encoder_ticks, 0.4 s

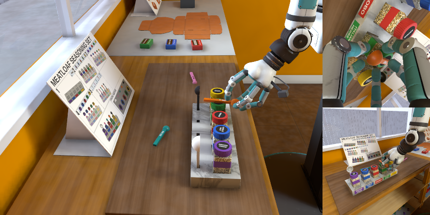R joints -53 32 140 50 -35 18, 406 280 132, 63 11 -77, 75 -34 57, 44, tips 0 -30 146, 27 -9 146, 18 24 147, -18 24 147, -28 -9 146. Torso joints 756. Base. Camera 545 1164 660, 9 -84 -53, -100 -8 -4
1442,2412,3645,2622,1655,2258,44,0,-30,146,27,-9,146,18,24,147,-18,24,147,-28,-9,146,756,0,0,2048

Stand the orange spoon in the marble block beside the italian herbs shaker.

1284,2617,3536,2875,1304,2116,44,0,-30,146,27,-9,146,18,24,147,-18,24,146,-28,-9,146,756,0,0,2048
